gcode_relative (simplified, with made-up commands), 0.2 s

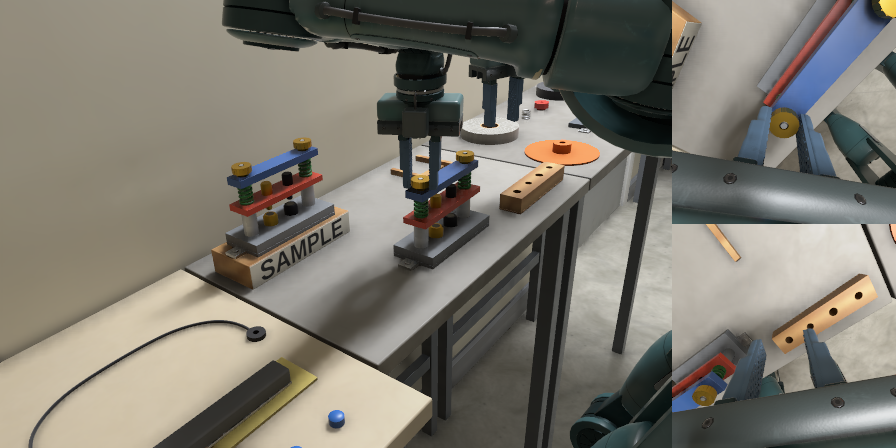R 386 -190 151, 0 0 -100, -39 -92 0, 39. L 378 71 129, 0 0 -100, -92 -40 0, 26. Base. Camera -59 717 456, 61 -65 -45, -75 -66 -7

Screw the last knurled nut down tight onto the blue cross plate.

T2 G91 G1 X0.0 Y0.0 Z0.0 A0.0 B0.0 C12.3 S41.4
